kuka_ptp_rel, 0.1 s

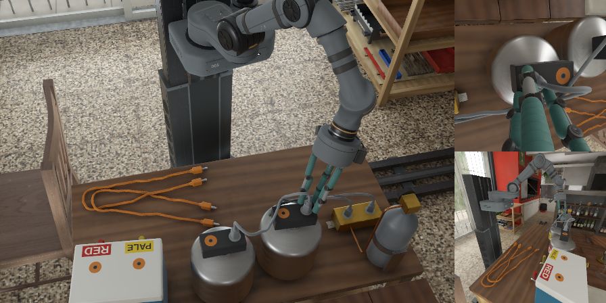R joints -11 -6 40 96 -49 51 0, 659 36 257, 21 -36 -91, 44 -79 42, 34. Torso joints 871. Base. Camera 1185 -430 1265, -58 25 -77, 39 92 1

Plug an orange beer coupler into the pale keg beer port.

PTP_REL {A1 0.00, A2 0.02, A3 0.18, A4 -0.26, A5 0.05, A6 0.10, A7 -0.15}
